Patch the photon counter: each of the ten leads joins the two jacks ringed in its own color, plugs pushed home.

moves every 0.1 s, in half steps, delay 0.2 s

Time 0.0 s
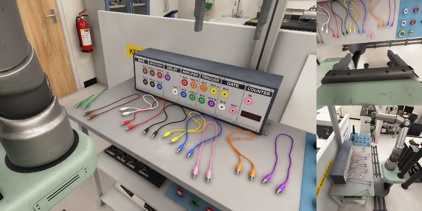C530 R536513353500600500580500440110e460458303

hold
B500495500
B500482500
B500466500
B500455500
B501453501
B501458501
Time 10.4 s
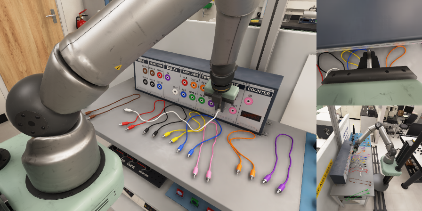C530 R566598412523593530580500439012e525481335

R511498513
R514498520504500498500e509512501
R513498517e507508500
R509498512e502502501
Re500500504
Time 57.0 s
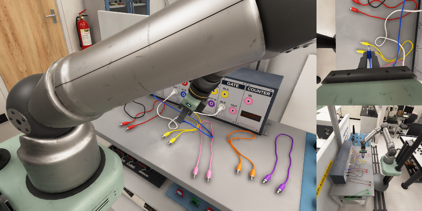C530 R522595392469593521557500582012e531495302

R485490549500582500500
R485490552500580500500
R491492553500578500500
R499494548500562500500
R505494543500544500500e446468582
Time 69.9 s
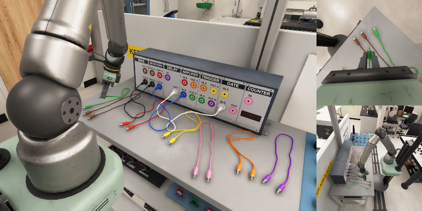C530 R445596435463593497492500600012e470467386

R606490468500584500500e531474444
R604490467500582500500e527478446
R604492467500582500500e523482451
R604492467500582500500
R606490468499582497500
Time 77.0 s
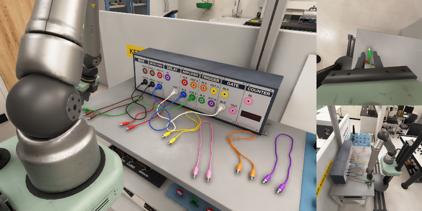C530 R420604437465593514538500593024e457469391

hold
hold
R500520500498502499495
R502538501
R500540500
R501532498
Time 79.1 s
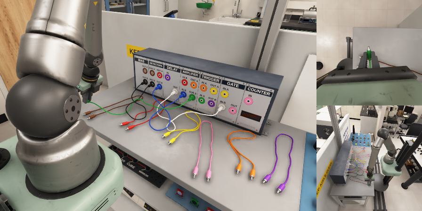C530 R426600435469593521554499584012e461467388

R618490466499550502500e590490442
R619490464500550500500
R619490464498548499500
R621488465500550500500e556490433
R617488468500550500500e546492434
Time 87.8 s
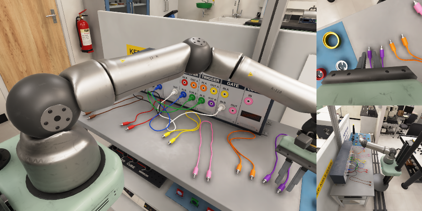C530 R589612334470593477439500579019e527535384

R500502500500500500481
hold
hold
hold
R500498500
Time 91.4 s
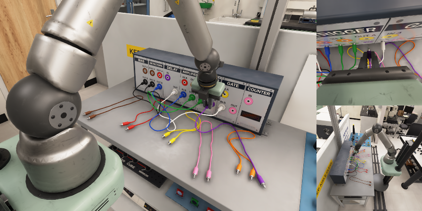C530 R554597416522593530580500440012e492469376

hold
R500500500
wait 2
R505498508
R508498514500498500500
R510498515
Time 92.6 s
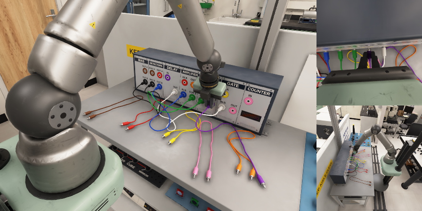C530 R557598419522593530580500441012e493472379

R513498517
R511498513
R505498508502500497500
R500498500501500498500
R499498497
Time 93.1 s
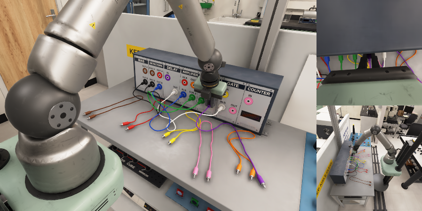C530 R557598420522593530580500441012e493473380

R498498496500500500500
hold
hold
R498498496500500500513
hold
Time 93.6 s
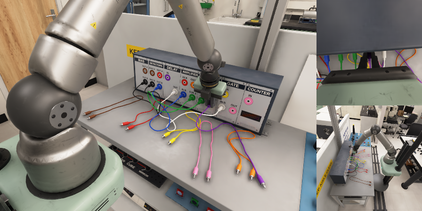C530 R557598420523593530580500441012e493472379

hold
hold
R498498499
R493482491
R486464480500502500500
R478454463500520500500
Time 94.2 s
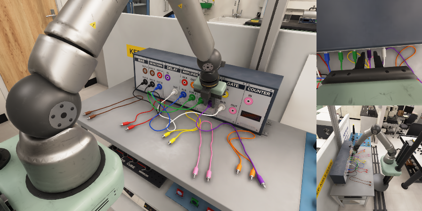C530 R557597420523593530580500441025e493472379

R474456450500540500500
R475474441499562502500
R478494436499578502500e418500544
R478504436500586500500e411522568
R479504434500588500500
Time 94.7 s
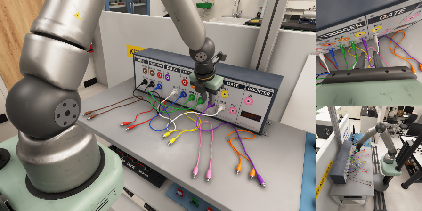C530 R551587408530593523560500420025e479463376

R479504434498586499500
R479502434498586499500
R479500434498588499500
R479502434498588499500e444592574
R479504434500586500500e467590562
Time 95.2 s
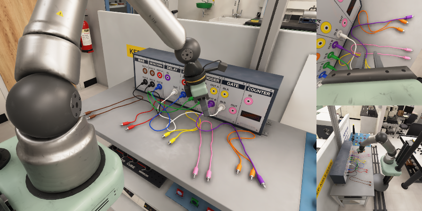C530 R545588390537593494482500402025e455474396

R479502434500586500500
R479502434500588500500
R479504434500586500500
R477510430499586502500
R475516429499584502500e556550519
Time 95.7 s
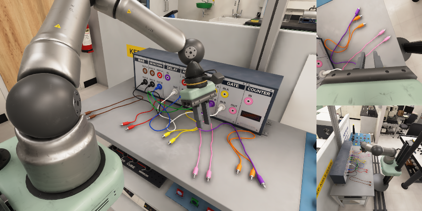C530 R539588372520593468415500447025e448496412

R477530433500574500500e561548515
R479542438500560500500
R484538453500540500500
R490528471500522500500
R494516487500510500500
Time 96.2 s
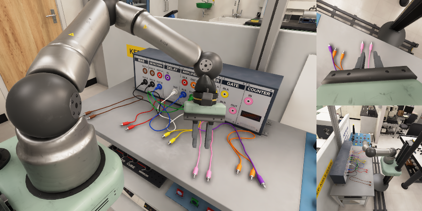C530 R533595353493593463402500518025e463509416

R499506495500504500500
hold
R500500500
hold
hold
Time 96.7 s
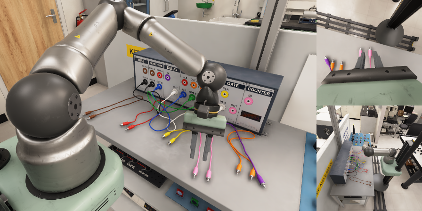C530 R531599349489593464404500529025e468511416

R498538499500510500494
R498574499500516500500e531550507
R500568500500512500500
R500542500
R500522500
R499512502500500500500
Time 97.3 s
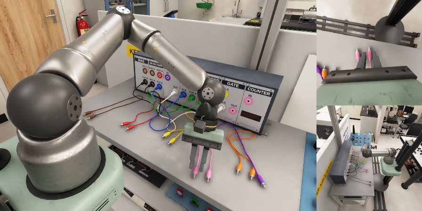C530 R531611349486593465407500537019e472519417

R500506500
R500502500500500500482
hold
hold
hold
hold
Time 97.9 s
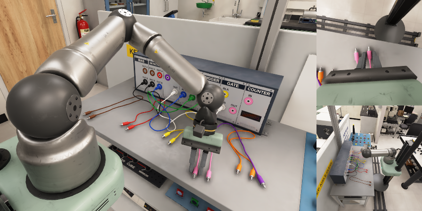C530 R531614349486593465407500537019e473521418

hold
R500498500500498500500
R500480500500494500500
R502460501500486500500
R507442509500468500500e462460498
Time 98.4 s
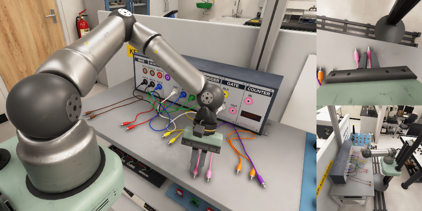C530 R531614349486593465407500536012e473520418

R512434514500450500500e445452498
R520450526500432500500
R529472534500422500500
R531484537500418500500
R530488539500418500500e476442478
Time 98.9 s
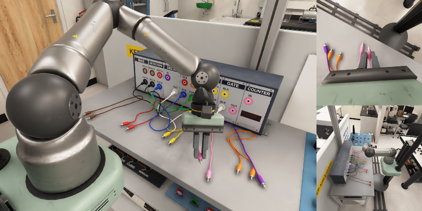C530 R535599353503593463400500491012e460505415

R532488540498416499500
R532488540498416499500
R530488539500418500500
R530488539502418501500e547400421
R530490539502418501500
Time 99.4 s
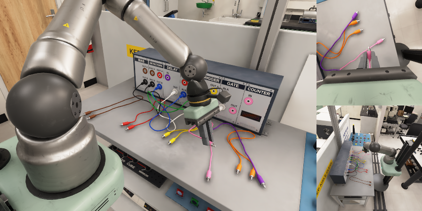C530 R542596363527593474431500427012e458490408

R530490539500418500500
R532486540500418500500e568436401
R533486546500420500500
R541492557500418500500
R552494566500418500500
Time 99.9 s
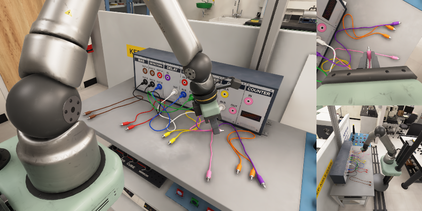C530 R552592375537593504509500400012e478465380

R558498574500424500500
R559500580500434500500
R553508571500450500500e540540526
R542518555501466498500e536542526
R529526538501480498500e530534516
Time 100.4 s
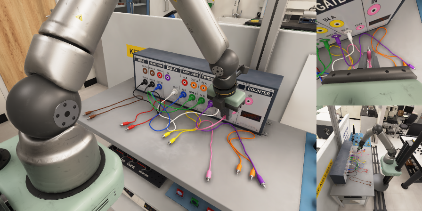C530 R567592395526593526571500430012e490472382

R517530522500490500500e523528512
R507522511
hold
hold
R500500500
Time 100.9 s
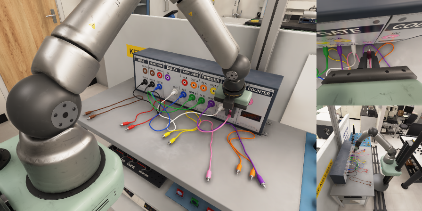C530 R572598402522593530580500440012e496479385

hold
hold
R504500505
R507500511
R508500514
R511500513501500498500
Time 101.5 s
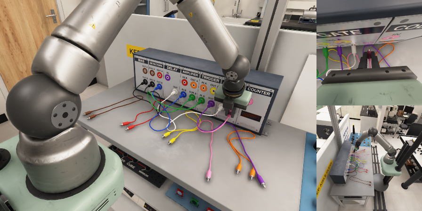C530 R573598403522593530580500440012e496479385

R512500514
R511498516504500498500
R515498518
R515498521
R516498519
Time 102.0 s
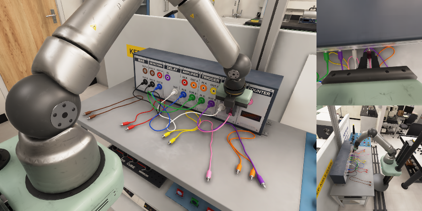C530 R575598406522593530580500440012e496481386

R511498513
R504500505502500497500
R499500497501500498500
R498500496
hold
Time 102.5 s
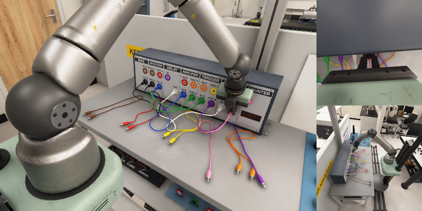C530 R575598407522593530580500440012e497481386

hold
R498500496499500502513
hold
hold
hold
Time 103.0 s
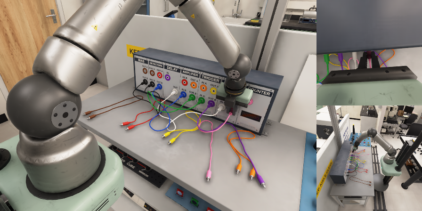C530 R575598406522593530580500440024e497481386

R496490495
R491472488
R482458475500510500500
R473454460500528500500e452458490
R470464452500550500500e442466500
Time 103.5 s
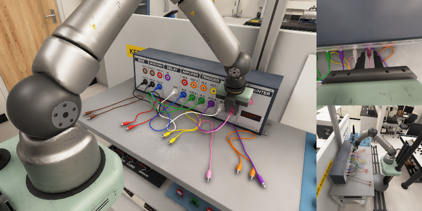C530 R574594404523593530580500440025e493476384

R471488450500570500500e441484516
R471504450500582500500e442502535
R471508450499584502500e439520552
R471508450499584502500e435538566
R473508451498586499500e434558575
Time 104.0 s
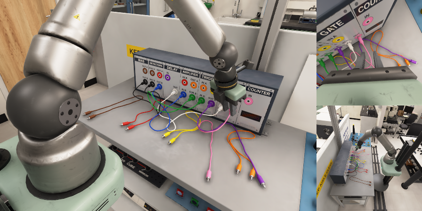C530 R566588392534593516540501408025e480472387

R471508450498586499500e438574577
R471508450500584500500e447584573
R474506450500584500500e462588564
R471508450500586500500e478586552
R471508450500586500500e493578540
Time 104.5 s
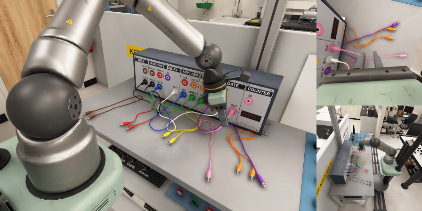C530 R558590378534593486461500408025e464488406

R471508450500584500500e509570528
R471508450500584500500e524560519
R471506450500584500500e532550512
R471510450500584500500e543544507
R471518448500584500500e553538501
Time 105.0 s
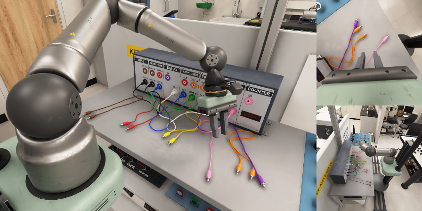C530 R550592365513593465406500465025e463508416

R469528447500578500500e559536495
R469540447500568500500e555532493
R473542456500552500500e549532492
R482532471500532500500
R490520482500516500500
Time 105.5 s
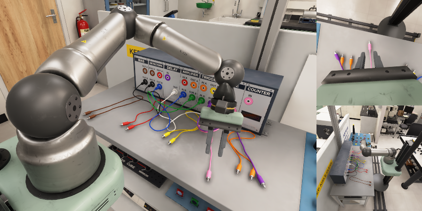C530 R542599350486593465408500539025e477519416

R495510492
R499502497500502500500
R500500500
hold
hold
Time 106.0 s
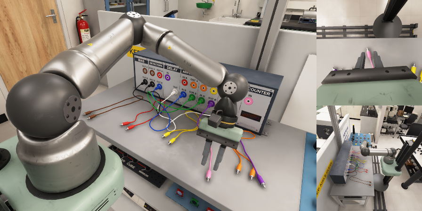C530 R539604345480593468416500554025e482522415

R502506501500488500497
R503514499500478500500
R504522500500474500497
R505528499500474500500
R503532499500484500500
R500530500e503524502
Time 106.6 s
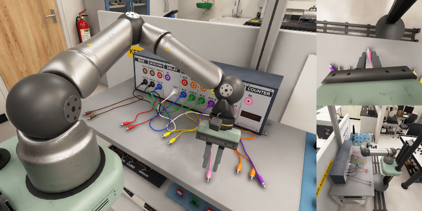C530 R540607346484593466409500542019e480523416

R502522501e503520502
R500514500
hold
R500502500500500500482
hold
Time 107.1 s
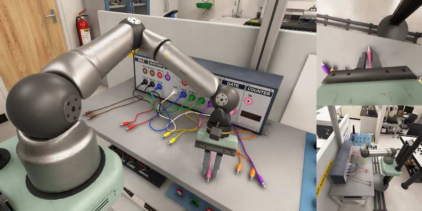C530 R540613345487593465406500535019e480527416

hold
hold
R500496500
R500480500500494500500
R502460501500486500500
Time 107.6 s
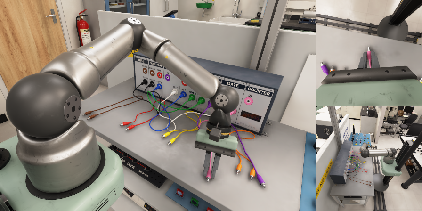C530 R540614345487593465406500535012e481527416

R506440506500470500500
R511428513500452500500e452448502
R517436522500434500500e446448500
R526454530500422500500
R532466533498418499500
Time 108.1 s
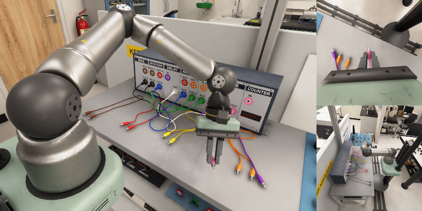C530 R543598348500593463400500499012e471514417

R531468535498418499500
R530468536500418500500e478424471
R531470537500416500500e490416459
R532470536500416500500e503406444
R531468535500416500500e516400430
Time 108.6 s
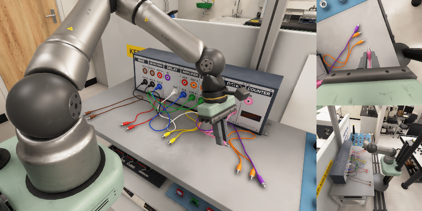C530 R551590357525593472425500434012e464498412

R531468535500416500500
R530470536500416500500
R533470538500416500500
R536472545500416500500e544450426
R545476557500416500500e549478450
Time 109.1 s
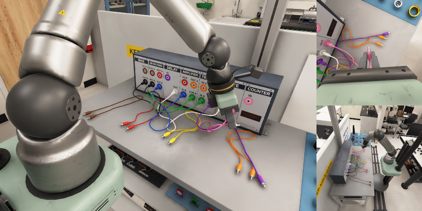C530 R559581367537593499496500400012e469472391

R553482567500418500500e553498469
R558490574500428500500e557516490
R559498577500438500500e559530507
R551510568500454500500e553536513
R541520552501468498500e546536513
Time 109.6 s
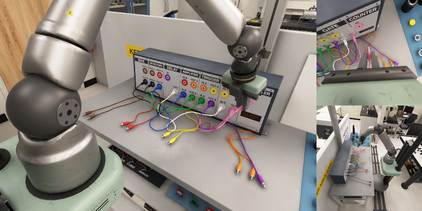C530 R573576385528593524565500424012e483467379

R526528534501482498500e534532513
R514530520500492500500
R507520509
hold
hold
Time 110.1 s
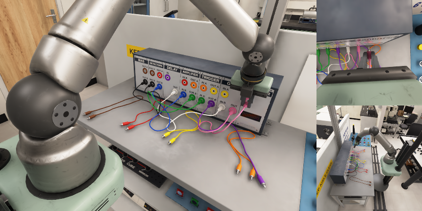C530 R581583395522593530580500440012e494476383

hold
hold
R505500508
R508500514
R510502515502498501500
R510500515503498499500
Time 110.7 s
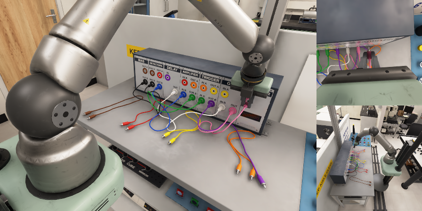C530 R582583397523593530580500440012e494477384

R511500513
R511498516502500497500
R515500518
R515500521
R515500521
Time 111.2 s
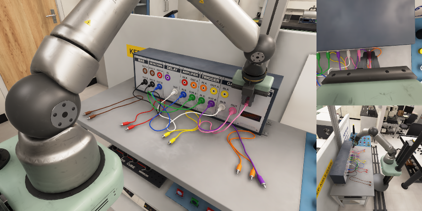C530 R584583399522593530581500441012e496479385

R511500513
R504500505
R498500499501500498500
R498500496
hold
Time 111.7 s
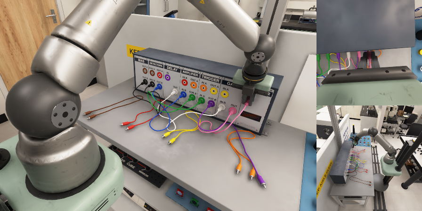C530 R584583400523593531580500441012e496479385

R498500496499500502500
hold
hold
R498500496500500500513
hold
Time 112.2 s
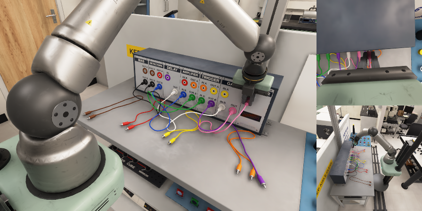C530 R584583400523593530580500441012e496478385

hold
hold
R498498499
R493484491
R487468483499504502500e477480496
R472458476500518500500e455470497
